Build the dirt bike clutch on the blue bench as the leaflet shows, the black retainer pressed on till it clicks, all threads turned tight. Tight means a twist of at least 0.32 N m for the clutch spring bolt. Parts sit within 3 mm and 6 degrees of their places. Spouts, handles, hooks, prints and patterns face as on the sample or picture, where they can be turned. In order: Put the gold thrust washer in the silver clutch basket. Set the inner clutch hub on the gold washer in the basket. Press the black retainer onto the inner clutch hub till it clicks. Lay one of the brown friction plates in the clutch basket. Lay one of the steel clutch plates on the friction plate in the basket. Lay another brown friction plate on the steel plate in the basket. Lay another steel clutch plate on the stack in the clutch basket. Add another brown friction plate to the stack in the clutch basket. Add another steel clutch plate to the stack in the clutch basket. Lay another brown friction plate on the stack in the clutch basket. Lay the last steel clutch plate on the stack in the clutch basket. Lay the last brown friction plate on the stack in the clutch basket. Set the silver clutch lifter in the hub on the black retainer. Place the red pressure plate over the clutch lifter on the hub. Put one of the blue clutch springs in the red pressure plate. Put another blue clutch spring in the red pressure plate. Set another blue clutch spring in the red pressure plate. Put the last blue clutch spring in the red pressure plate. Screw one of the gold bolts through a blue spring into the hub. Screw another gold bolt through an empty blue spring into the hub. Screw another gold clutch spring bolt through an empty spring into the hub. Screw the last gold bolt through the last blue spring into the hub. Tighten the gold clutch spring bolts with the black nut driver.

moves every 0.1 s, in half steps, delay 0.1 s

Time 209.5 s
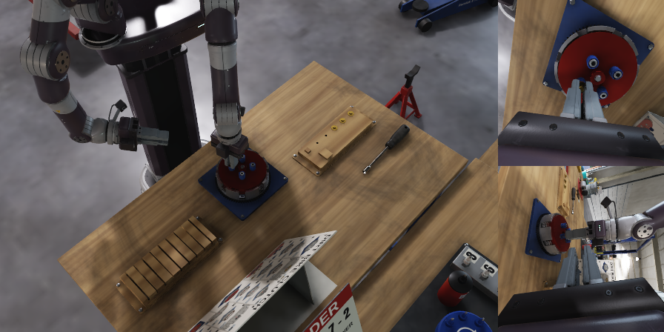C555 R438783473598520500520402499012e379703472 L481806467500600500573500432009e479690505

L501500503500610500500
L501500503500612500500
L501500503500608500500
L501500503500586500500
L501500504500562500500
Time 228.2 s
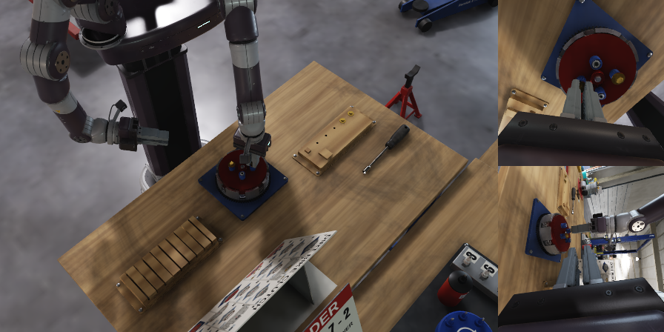C555 R438783473598520500520402499012e379703472 L496805467500600501411500546009e489690506

L501498503499602502500
L501498503500606500500
L501500503500606500500
L501500503499606502500
L501500503499608502500
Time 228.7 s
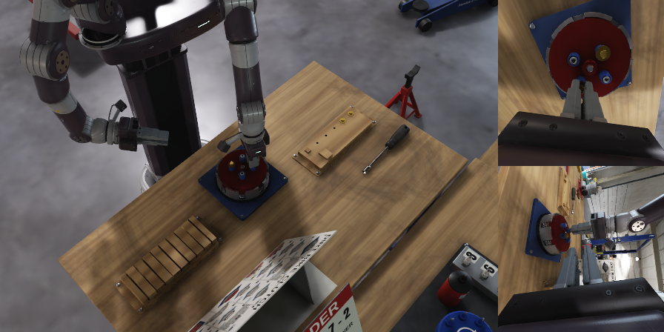C555 R438783473598520500520402499012e379703472 L496805467500600500497500600009e489690506

L501500503500608500500
L501500503500608500500
L501500503500606500500
L501500503500606500500
L501500503500608500500
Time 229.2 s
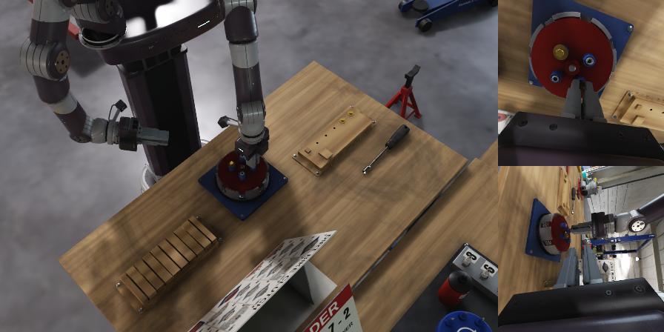C555 R438783473598520500520402499012e379703472 L496805467500600500576500564009e489690506

L501500503500608500500
L501500503502608501500
L501500503502608501500
L501500503499608502500
L501500503499608502500
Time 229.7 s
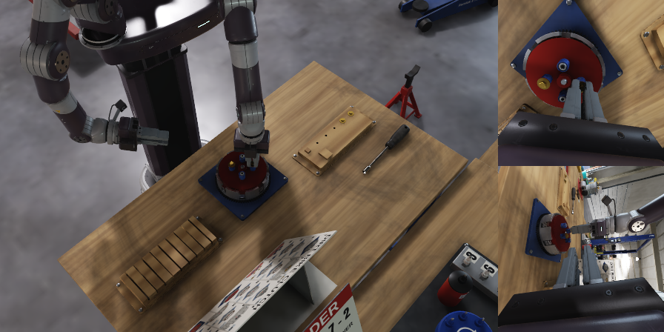C555 R438783473598520500520402499012e379703472 L496805467500600500595500469009e489690506

L501500503500608500500
L501500503500608500500
L501500503500606500500
L501500503500606500500
L501500503500608500500
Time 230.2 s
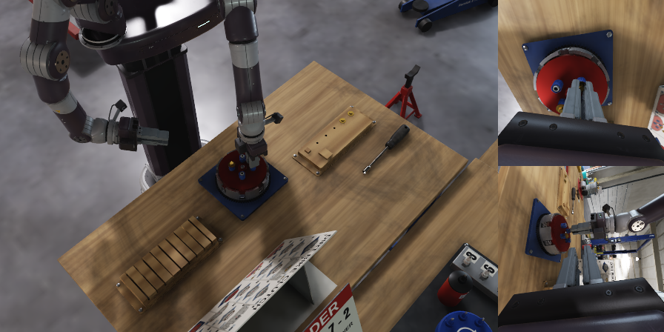C555 R438783473598520500520402499012e379703472 L496805467500600500525500403009e489690506

L501500503499606502500
L501500503499608502500
L501500503500608500500
L501500503500600500510
L501500503500564500506
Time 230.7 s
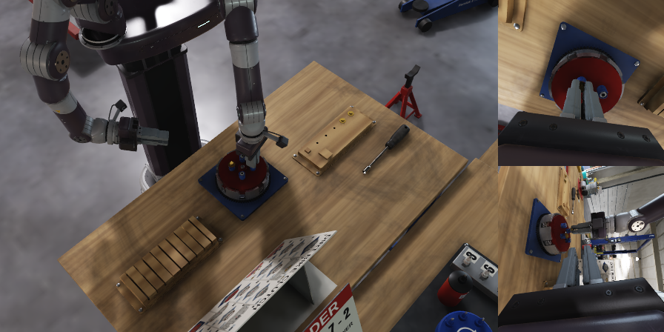C555 R438783473598520500520402499012e379703472 L496805467500600500426500433019e489690506

hold
hold
hold
hold
hold
L499498502500456500500
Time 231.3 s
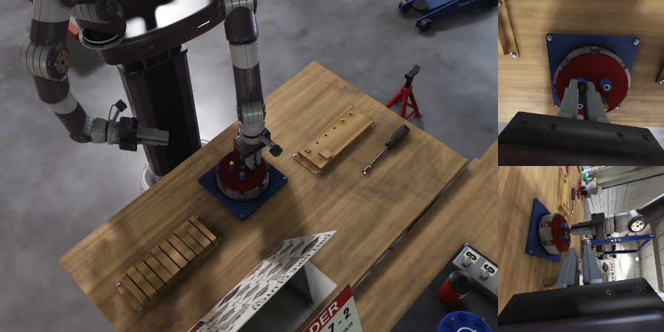C555 R438783473598520500520402499012e379703472 L496805467500600500420500440015e489690506

L499498502500410500500
L501498503498394499500
L501498503498394499500
L501498504500394500500
L501498504500392500500
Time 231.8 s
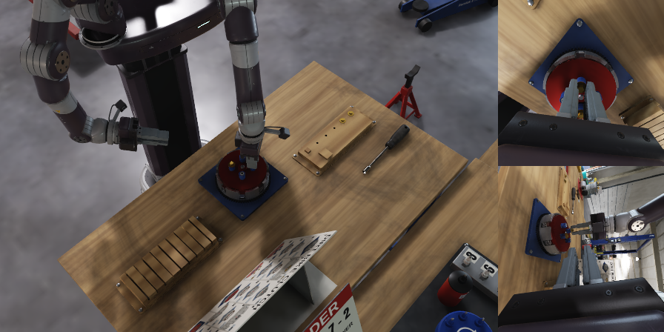C555 R438783473598520500520402499012e379703472 L496805467500600500499500400015e489690506

L501498503500392500500
L499498502501392498500
L499498502501394498500
L501498503500394500500
L501498504500392500500
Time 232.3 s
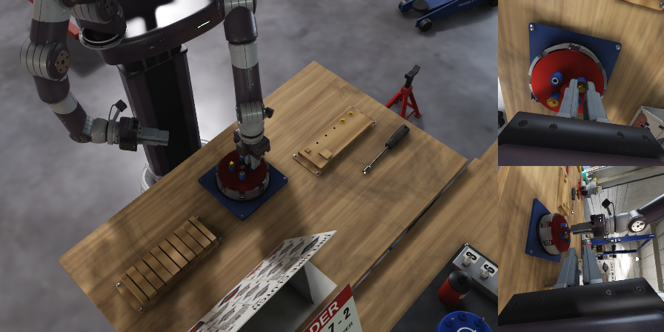C555 R438783473598520500520402499012e379703472 L496805467500600500584500446015e489690506

L501498504500392500500
L501498503498392499500
L501498503498392499500
L499498502500394500500
L499498502500394500500
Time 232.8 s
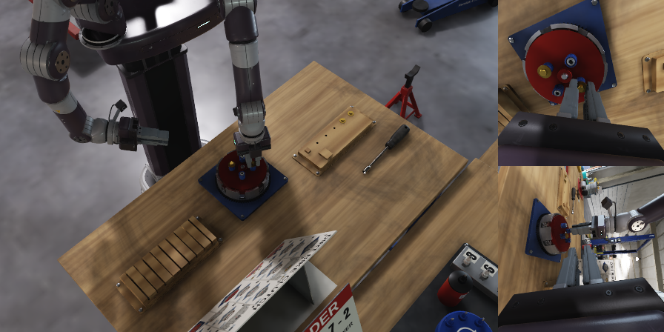C555 R438783473598520500520402499012e379703472 L496805467500600500591500542015e489690506

L501498503500392500500
L501500504500394500500
L501500504500392500500
L499498504500394500500
L499498502501392498500
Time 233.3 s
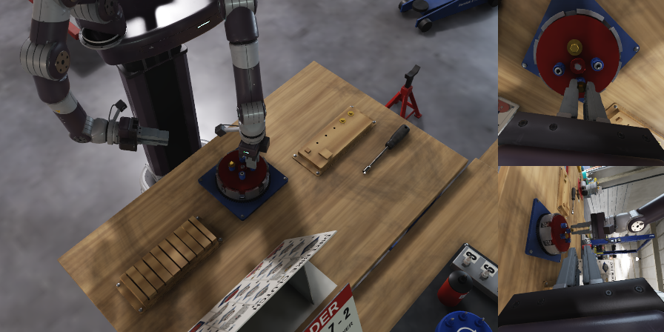C555 R438783473598520500520402499012e379703472 L496805467500600501512500599015e489690506

L501498503501394498500
L501498503498394499500
L501498503498392499500
L499498502500392500500
L499498502500400500500
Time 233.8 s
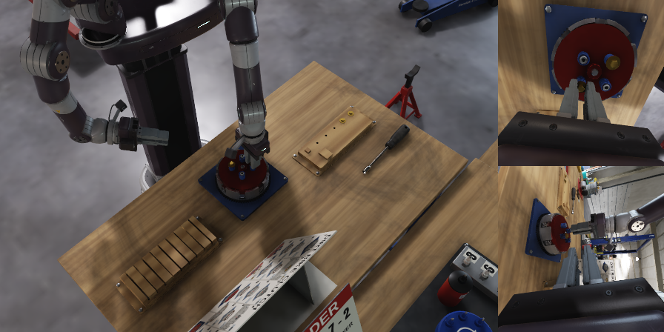C555 R438783473598520500520402499012e379703472 L496805467499600500423499564015e489690506

L501498503500438500500
L501498504500478500500
hold
L501498503498500499485
hold
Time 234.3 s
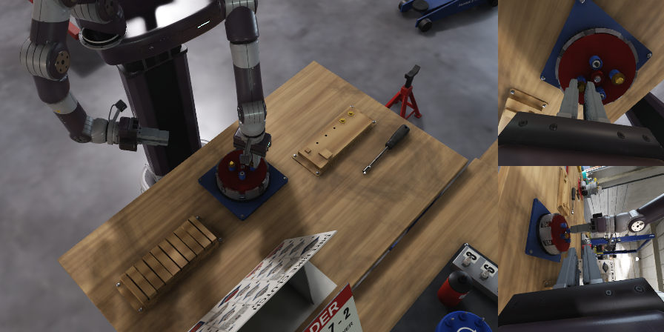C555 R438783473598520500520402499012e379703472 L496805467499600500408499539010e489690506

hold
hold
L499498502500508500500
L499498502500546500500
L499498502500586500500
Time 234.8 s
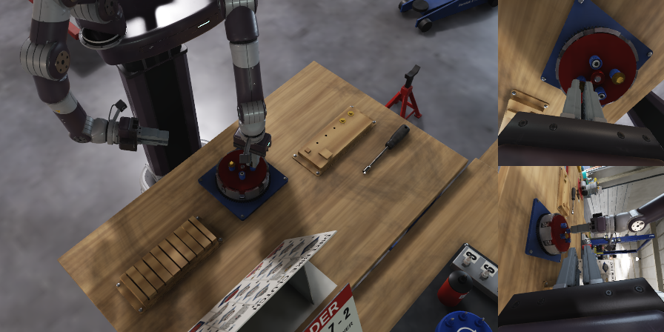C555 R438783473598521500521402499012e379703472 L496805467500600500415500552009e489690506

L499498502500604500500
L499498502500606500500
L499500502499606502500
L499500502501606503500
L501500503502608501500
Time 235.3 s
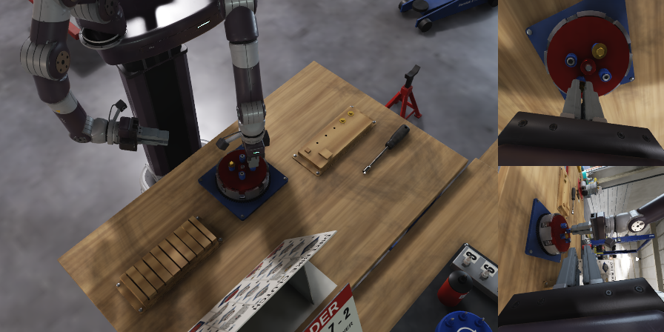C555 R438783473598520500520402499012e379703472 L496805467500600500497500600009e489691506

L501500504500608500500
L501500504499608502500
L501500504499606502500
L501500504500606500500
L501500504500608500500
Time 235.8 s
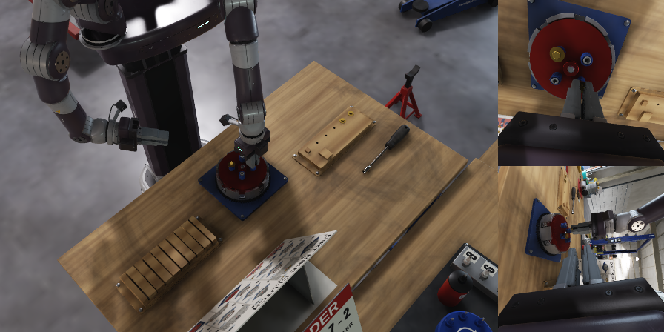C555 R438783473598520500520402499012e379703472 L496805467500600500583500556009e489690506

L501500504502608501500
L501500504502608501500
L501500504500606500500
L501500504500606500500
L501500503500608500500
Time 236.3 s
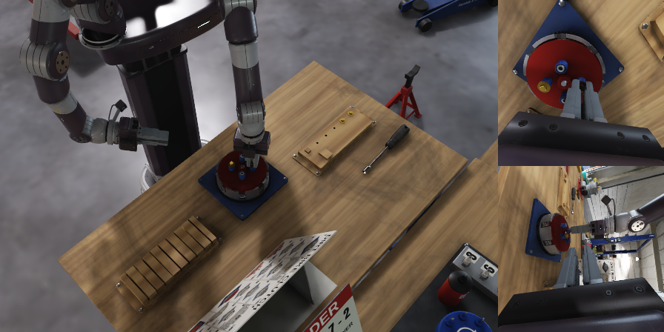C555 R438783473598520500520402499012e379703472 L496805467500600500592500460009e489690506

L501500503500606500500
L501500503500606500500
L501500503500608500500
L501500503500608500500
L501500503500608500500
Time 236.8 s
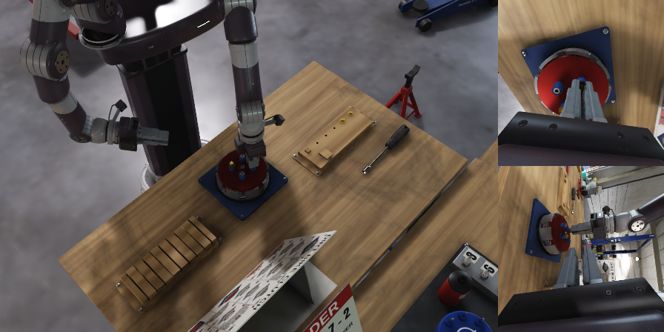C555 R438783473598520500520402499012e379703472 L496805467500600499515499401009e489690506

L501500503502608501500
L501500503502608501500
L501500503499608502500
L501500503499600502510
L501500503500562500506
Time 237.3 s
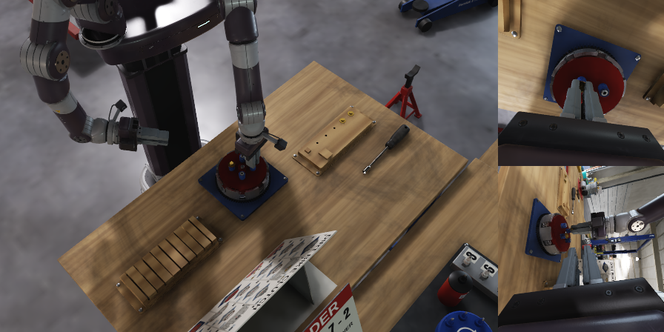C555 R438783473598520500520402499012e379703472 L496805467500600500426500433009e489690506

L501500503500522500500
hold
hold
hold
L499498502498454499500
L499498502498410499500
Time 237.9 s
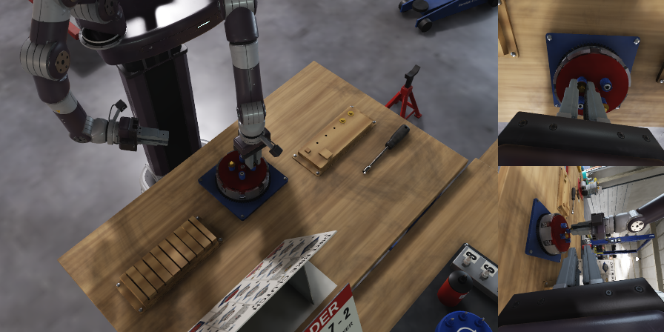C555 R438783473598520500520402499012e379703472 L496805467500600500422500437015e489691506

L501498503500396500500
L501498503500394500500
L501498503500392500500
L501498503500392500500
L501498503501392498500
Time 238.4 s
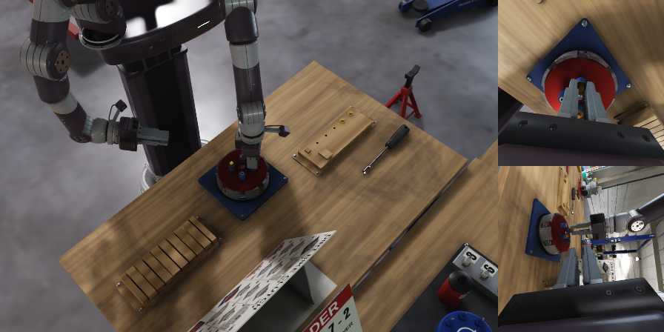C555 R438783473598520500520402499012e379703472 L496805467500600500509500400015e489690506

L499498502501392498500
L499498502498392499500
L501498504498392499500
L501498504500392500500
L501498504500392500500
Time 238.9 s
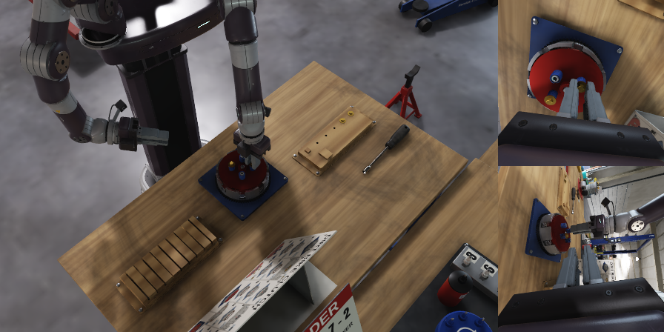C555 R438783473598520500520402499012e379703472 L496805467501600500589499455015e489690506

L501498503500392500500
L501498503500394500500
L501498503500392500500
L499498502500392500500
L499498502500392500500
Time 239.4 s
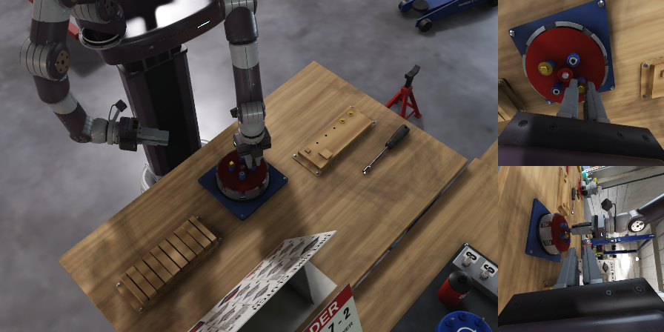C555 R438783473598520500520402499012e379703472 L496805467500600500586500551015e489691506

L501498504500394500500
L501498504500394500500
L501498503501394498500
L499500502501394498500
L499500502498392499500
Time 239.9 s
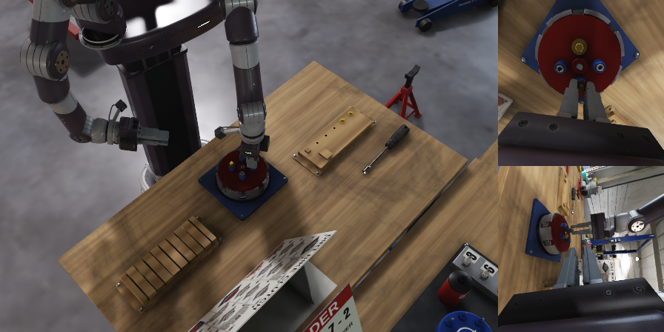C555 R438783473598520500520402499012e379703472 L496805467500600501503499600015e489691506

L501498503498392499500
L501496503500392500500
L499498504500392500500
L499498504499402497500
L501498503499438497500
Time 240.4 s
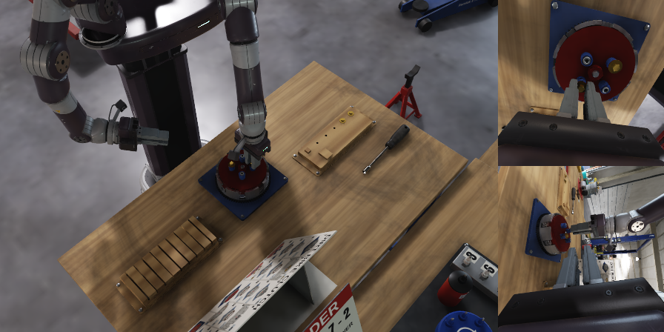C555 R438783473598520500520402499012e379703472 L496805467499600500417499556015e489690506

L501498503500478500500
hold
L501500503500500500485
hold
hold
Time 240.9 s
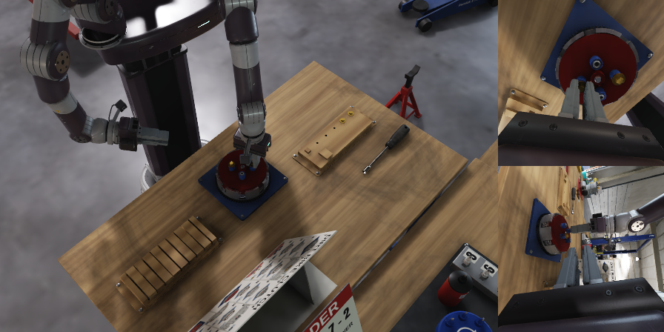C555 R438783473598520500520402499012e379703472 L496805467500600500408500539009e489691506

hold
L499498502500508500500
L499498502499546502500
L499498502499586502500
L501498503500602500500
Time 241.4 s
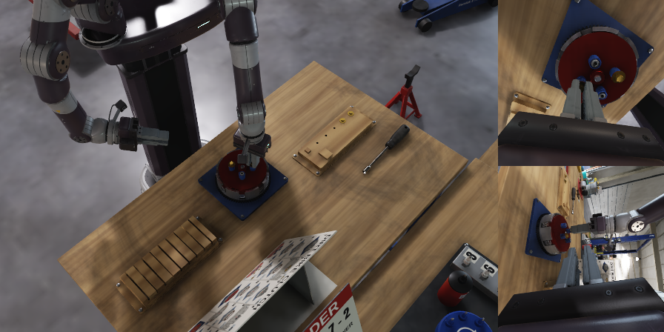C555 R438783473598521500521402499012e379703472 L496805467499600500420499560009e489691506

L501498503500606500500
L501500503499608502500
L501500503499608502500
L501500503500606500500
L501500503500608500500
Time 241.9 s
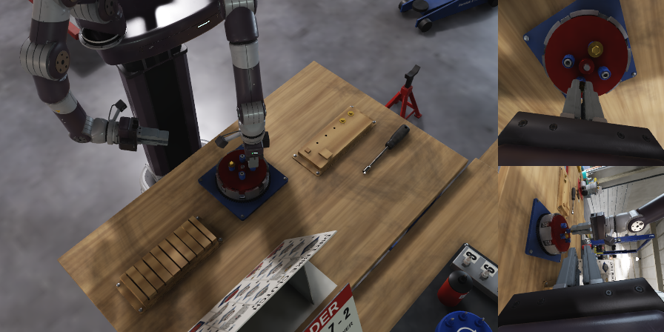C555 R438783473598520500520402499012e379703472 L496805467500600500507500600009e489691506

L501500504502608501500
L501500504502608501500
L501500504500606500500
L501500504499606502500
L501500504502606501500
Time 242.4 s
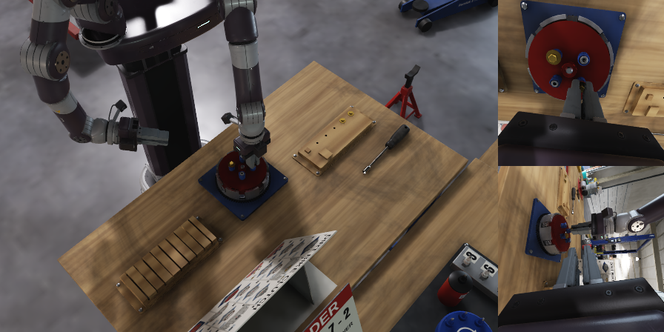C555 R438783473598520500520402499012e379703472 L496805467501600500588500547009e489690506

L501500504502608501500
L501500504500608500500
L501500503500608500500
L501500503500608500500
L501500503500606500500
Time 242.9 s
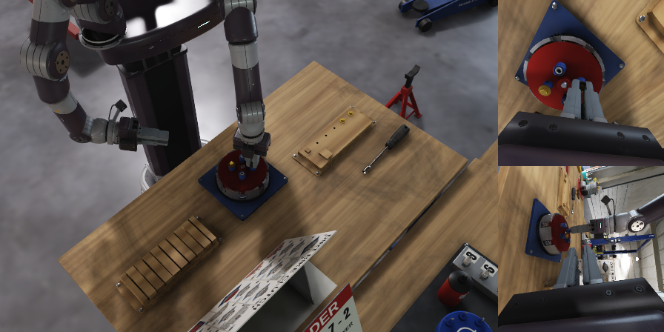C555 R438783473598520500520402499012e379703472 L496805467501600500587500451009e489690506

L501500503500606500500
L501500503500608500500
L501500503500606500500
L501500503501606503500
L501500503501608503500
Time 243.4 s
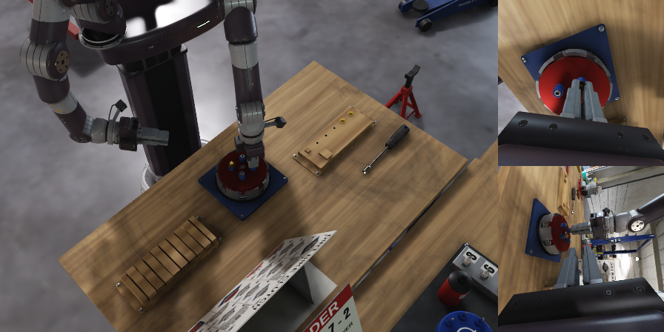C555 R438783473598520500520402499012e379703472 L496805467500600500506499400009e489691506

L501500503500608500500
L501500503498606499500
L501500503499600502510
L501500503500564500506
hold
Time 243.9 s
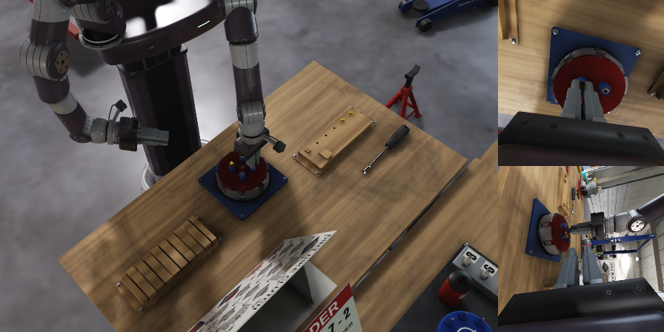C555 R438783473598521500520402499012e379703472 L496806467500600500420500439016e489691506

hold
hold
hold
L499498502500454500500
L501498503498408499500
L501498503498390499500
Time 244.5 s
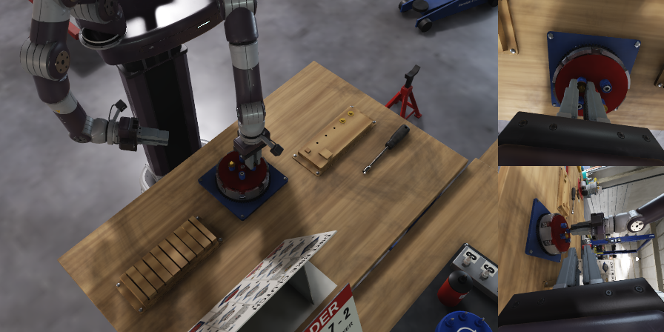C555 R438783473598520500520402499012e379703472 L496806467500600500436500423015e489691506

L501498503500388500500
L501498503500390500500
L501498503500390500500
L499498502500388500500
L499498502501388498500
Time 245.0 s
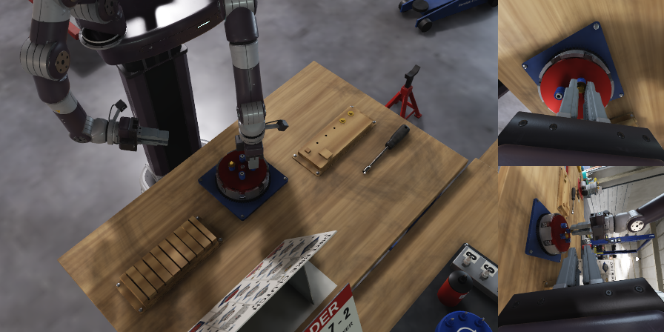C555 R438783473598520500520402499012e379703472 L496806467500600500543500410015e489691506

L501498504501388498500
L501498504498388499500
L501498503498388499500
L501498503500390500500
L501498503500390500500
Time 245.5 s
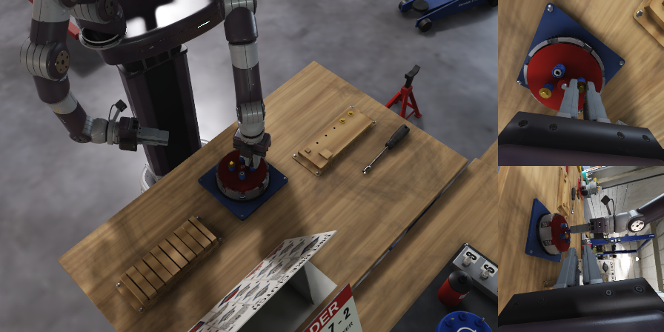C555 R438783473598520500520402499012e379703472 L496805467501600500598499482015e489691506

L499498502500388500500
L499498504500388500500
L501498504500390500500
L501498503500388500500
L501498503500386500500
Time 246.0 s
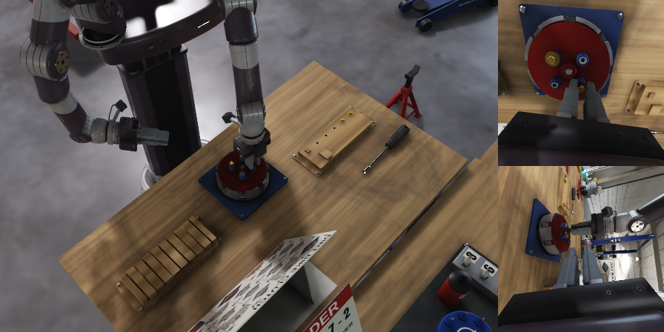C555 R438783473598520500520402499012e379703472 L496805467500600501565500576015e489691506

L499498502501388498500
L499498502499396497500
L499498504498436499500
L501498504500476500500
L501500503500496500500
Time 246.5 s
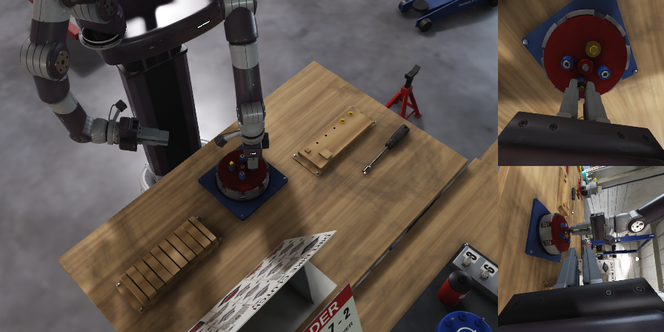C555 R438783473598520500520402499012e379703472 L496805467500600500489499599015e489691506

L501500503500500500485
hold
hold
hold
hold
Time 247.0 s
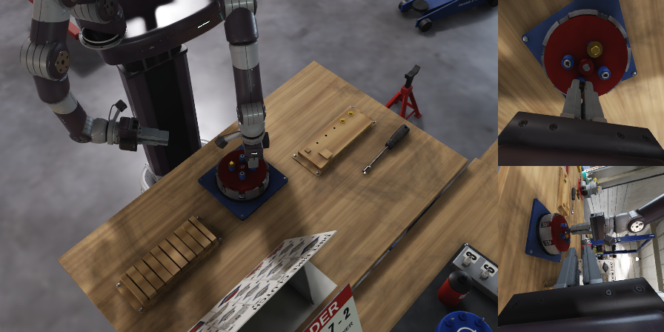C555 R438783473598520500520402499012e379703472 L496806467500600501488499599009e489691506

hold
L501498503499548502500
L501498503499594502500
L501498503500610500500
L501498503500610500500
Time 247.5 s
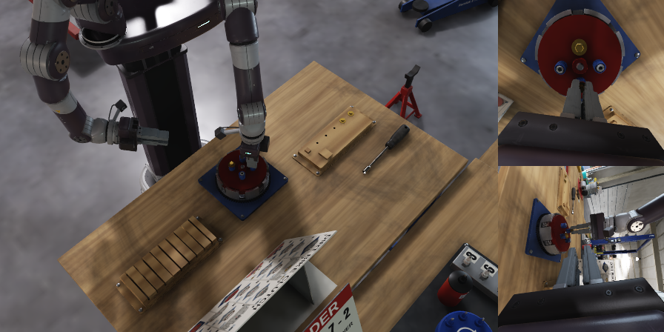C555 R438783473598520500520402499012e379703472 L496806467500600501552499586009e489691506

L501498503500610500500
L501498503500610500500
L501498503500612500500
L501498503499612502500
L501498503499612502500
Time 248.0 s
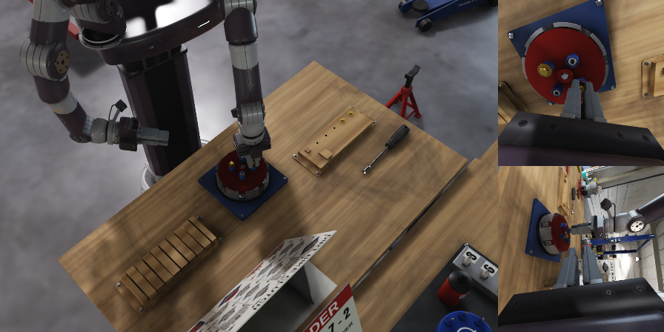C555 R438783473598520500520402499012e379703472 L496806467500600500600500510009e489691506

L501498503500612500500
L501498503500612500500
L501498503500612500500
L501498503500612500500
L501498503500612500500
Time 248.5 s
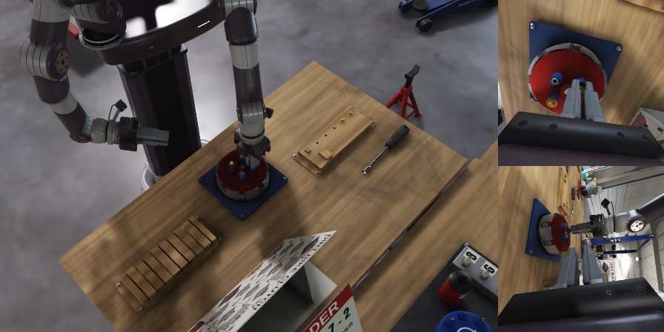C555 R438783473598520500520402499012e379703472 L496806467500600500558500418009e489691506

L501498503500612500500
L501498503500606500500
L501498503500584500500
L501498503500560500500
L501498503500548500500
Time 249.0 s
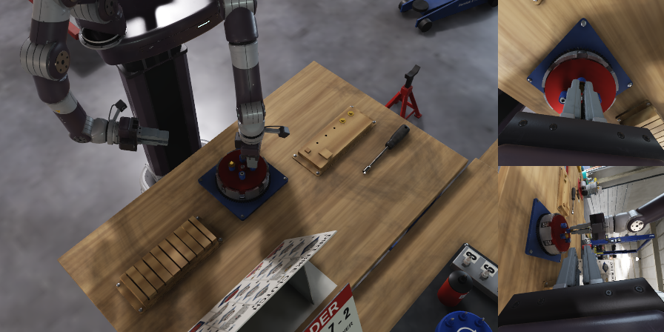C555 R438783473598520500520402499012e379703472 L496806467500600500476500403009e489691506

L501498503500546500500
L501498503499546502500
L501498503499546502500
L501498503500546500500
L501498503500544500500
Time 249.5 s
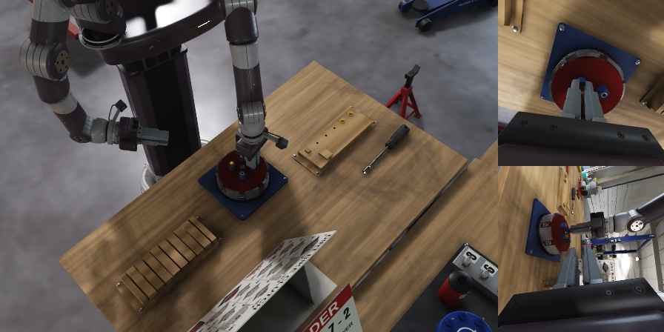C555 R438783473598520500520402499012e379703472 L496806467500600500438500422009e489691506

L501498503500488500500
hold
hold
hold
hold
L499498502500500500510
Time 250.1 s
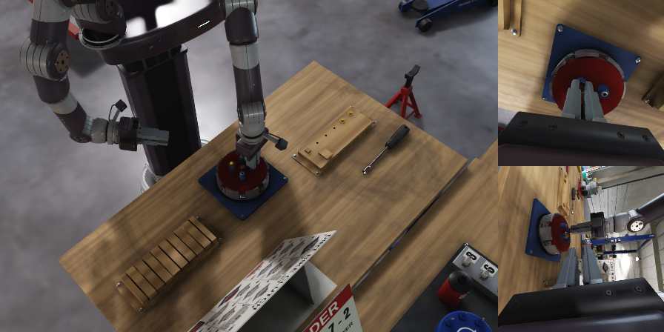C555 R438783473598520500520402499012e379703472 L496806467500600500441500419009e489691506

L499498502500500500509
hold
hold
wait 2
L501488504
L502478505498496499500
